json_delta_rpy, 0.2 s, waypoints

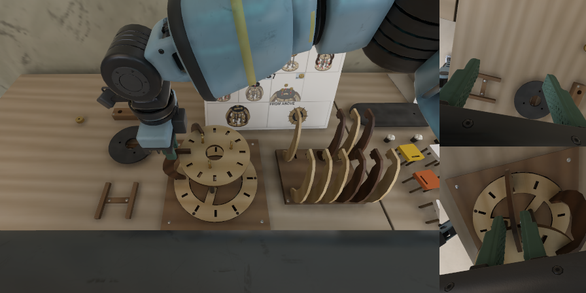R 403 105 174, 1 0 -100, 100 1 1, 19. L 395 426 279, -2 21 -98, 100 5 -1, 76. Base. Head 0 57. Camera 178 0 533, 54 0 -84, 0 -100 0

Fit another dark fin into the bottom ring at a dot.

{"right": {"position": {"x": -10.1, "y": -70.0, "z": 50.0}, "rotation": {"roll": 0.0, "pitch": 0.3, "yaw": -15.9}, "grip": 0.18}, "left": {"position": {"x": 0.7, "y": -0.7, "z": -0.5}, "rotation": {"roll": 0.0, "pitch": 0.1, "yaw": -0.3}}, "base": {"forward": 0.0, "left": -0.2, "turn_left": 0.0}, "head": {"pan": -0.3, "tilt": -0.3}}
